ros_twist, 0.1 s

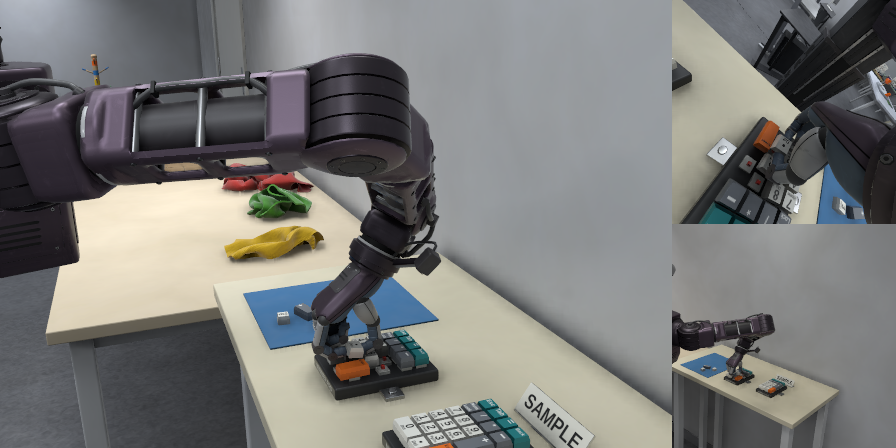R 381 -210 25, 9 -2 -100, -96 25 -9, 8, tips 16 20 89, 17 45 85, 5 37 59, -8 34 52, -18 34 47. Base. Camera -21 -859 428, 50 82 -29, 85 -53 -4

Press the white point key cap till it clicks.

twist: {linear: {x: -0.026, y: 0.002, z: 0.027}, angular: {x: 0.06, y: 0.23, z: -0.01}}
gripper: {position: 0.000}
thumb: {thumb_x: 0.000, thumb_y: 0.000, thumb_z: 0.000}
index: {index_x: -0.008, index_y: 0.032, index_z: 0.027}
middle: {middle_x: 0.000, middle_y: 0.000, middle_z: 0.000}
ring: {ring_x: 0.000, ring_y: 0.000, ring_z: 0.000}
little: {little_x: 0.008, little_y: 0.000, little_z: 0.013}
cmd_vel: {linear: {x: 0.000, y: 0.000}, angular: {z: 0.00}}
